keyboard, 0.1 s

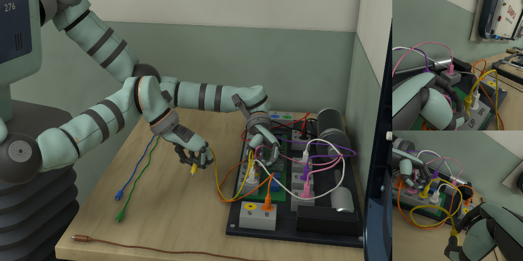R 6 554 1066, 12 97 23, 88 1 -48, 3, tips 16 27 91, 15 47 92, 5 38 53. L 141 587 1133, -47 58 -66, -82 -1 58, 0, tips 16 -33 90, 16 -45 90, 6 -36 57. Base. Camera 1484, 0 40 92, 100 -1 0

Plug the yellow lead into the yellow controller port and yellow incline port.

R> x3 L> z10 thumb -1 1 -1 middle 0 0 2
